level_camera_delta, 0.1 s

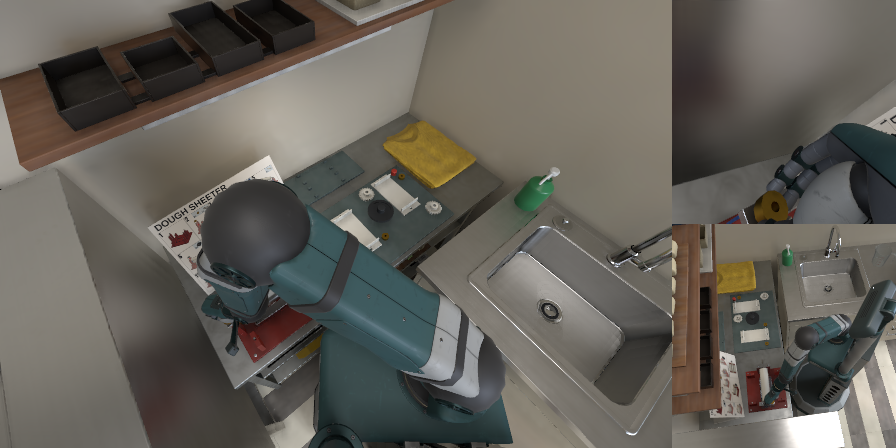R -286 783 197, -1 100 -1, -93 -1 36, 19, tips 16 29 124, 24 65 126, 6 62 125. Base. Camera 971, 0 85 53, 100 0 0

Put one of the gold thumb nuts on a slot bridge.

R500503500500500500485t502508498i499495499m500498500
